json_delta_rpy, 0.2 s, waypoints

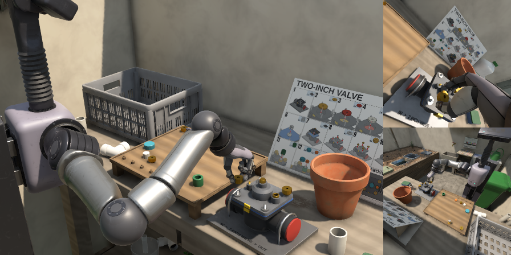R 428 -336 158, 0 0 -100, 100 -5 0, 19, tips 12 24 104, 20 55 105, 5 55 105, -8 37 47. Base. Camera -179 -1133 768, 47 78 -42, 85 -53 -4

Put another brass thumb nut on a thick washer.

{"arm": {"position": {"x": -0.3, "y": 0.3, "z": -15.6}, "rotation": {"roll": 0.1, "pitch": 0.0, "yaw": 0.4}, "grip": 0.05, "thumb": {"thumb_x": 1.0, "thumb_y": 12.9, "thumb_z": -3.9}, "index": {"index_x": -0.9, "index_y": -5.9, "index_z": -1.3}, "middle": {"middle_x": 0.4, "middle_y": -5.8, "middle_z": -2.1}, "ring": {"ring_x": 0.0, "ring_y": 0.1, "ring_z": 0.0}}}
